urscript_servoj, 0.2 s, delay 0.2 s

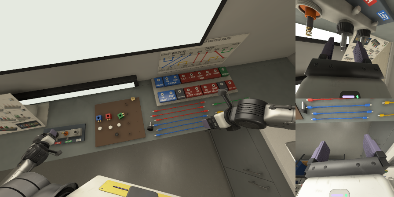R joints -46 138 18 135 84 -38 45, 370 -269 331, 7 5 -100, 52 -85 -1, 94. L joints -66 39 24 108 -17 -30 -89, 122 631 101, 50 53 -68, -72 70 1, 56. Torso joints 613. Base. Head 12 69. Camera 215 12 836, 36 8 -93, 21 -98 0
servoj([-0.8056, 2.4170, 0.3189, 2.3571, 1.4681, -0.6549, 0.7934]) # right
rq_move(0) # right
servoj([-1.1576, 0.6853, 0.4234, 1.8775, -0.2897, -0.5191, -1.5581]) # left
rq_move(104) # left
set_torso([0.613])
set_base([0.000, 0.000, 0.0000])
set_head([0.2114, 1.1986])

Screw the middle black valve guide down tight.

servoj([-0.8064, 2.4173, 0.3192, 2.3568, 1.4673, -0.6548, 0.7942]) # right
servoj([-1.1704, 0.8099, 0.5158, 1.8705, 0.5608, -0.7077, -2.1317]) # left
set_base([0.000, 0.000, 0.0001])
